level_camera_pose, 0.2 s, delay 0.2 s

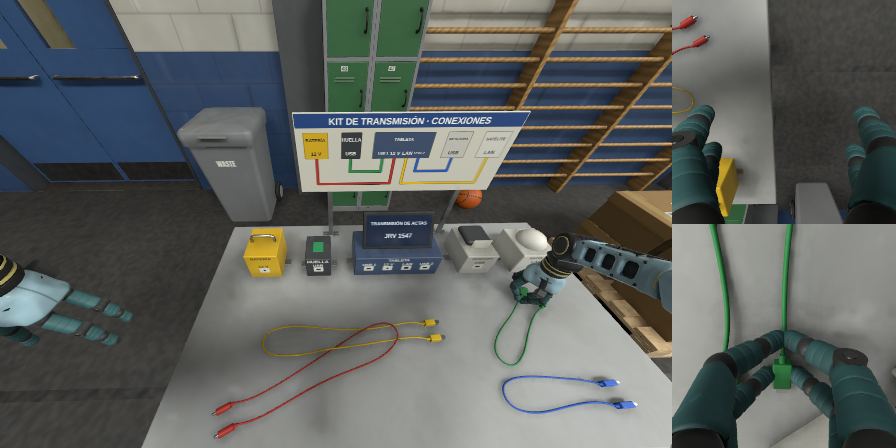R 564 626 334, 0 100 0, -71 0 70, 0, tips 19 -5 130, 19 6 130, -19 13 131, -19 -16 131. L -431 387 147, 0 100 0, -100 0 -1, 112, tips 19 66 131, 19 -66 131, -19 -66 131, -19 66 131. Base. Camera 641, 0 70 71, 100 0 0
R641657333500600500429500570000t500500500i500500500m500500500r500500500 L392597287500600500400500499112t500500500i500500500m500500500r500500500 B500500500

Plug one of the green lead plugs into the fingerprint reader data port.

R639649333500600500428500570000t500529479i500460464m500456465r500546466 L393597287
